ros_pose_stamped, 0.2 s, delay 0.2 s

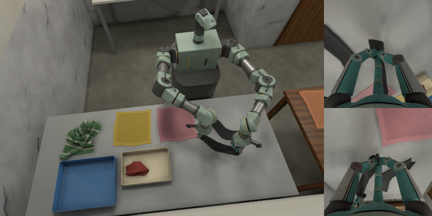R 561 -49 919, 0 0 -100, -78 62 0, 2, tips 0 -8 147, 9 5 147, -7 6 147. L 675 140 918, 23 -2 -97, 96 -15 23, 0, tips 0 6 147, 10 -4 147, -6 -3 147. Base. Camera 956 -269 2029, -48 0 -88, 9 99 -5
right_pose: {position: {x: 0.5607, y: -0.0487, z: 0.9193}, orientation: {x: 0.434, y: -0.901, z: 0.001, w: 0.000}}
right_gripper: {position: 0.0024}
right_thumb: {thumb_x: 0.0000, thumb_y: -0.0082, thumb_z: 0.1472}
right_index: {index_x: 0.0088, index_y: 0.0049, index_z: 0.1471}
right_middle: {middle_x: -0.0075, middle_y: 0.0056, middle_z: 0.1474}
left_pose: {position: {x: 0.6746, y: 0.1402, z: 0.9179}, orientation: {x: 0.754, y: 0.647, z: 0.080, w: 0.080}}
left_gripper: {position: 0.0000}
left_thumb: {thumb_x: 0.0000, thumb_y: 0.0061, thumb_z: 0.1474}
left_index: {index_x: 0.0098, index_y: -0.0042, index_z: 0.1471}
left_middle: {middle_x: -0.0059, middle_y: -0.0025, middle_z: 0.1473}
base: {forward: 0.0000, left: 0.0000, turn_left: 0.000}

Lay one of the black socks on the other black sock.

right_pose: {position: {x: 0.5194, y: -0.0021, z: 0.9166}, orientation: {x: 0.404, y: -0.915, z: -0.003, w: 0.001}}
right_gripper: {position: 0.0345}
right_thumb: {thumb_x: 0.0000, thumb_y: 0.0198, thumb_z: 0.1282}
right_index: {index_x: -0.0236, index_y: -0.0135, index_z: 0.1184}
right_middle: {middle_x: 0.0250, middle_y: -0.0140, middle_z: 0.1177}
left_pose: {position: {x: 0.6444, y: 0.1815, z: 0.9144}, orientation: {x: 0.774, y: 0.628, z: 0.053, w: 0.059}}
left_gripper: {position: 0.0381}
left_thumb: {thumb_x: 0.0000, thumb_y: -0.0218, thumb_z: 0.1279}
left_index: {index_x: -0.0246, index_y: 0.0147, index_z: 0.1182}
left_middle: {middle_x: 0.0265, middle_y: 0.0151, middle_z: 0.1176}
base: {forward: 0.0001, left: 0.0000, turn_left: 0.000}
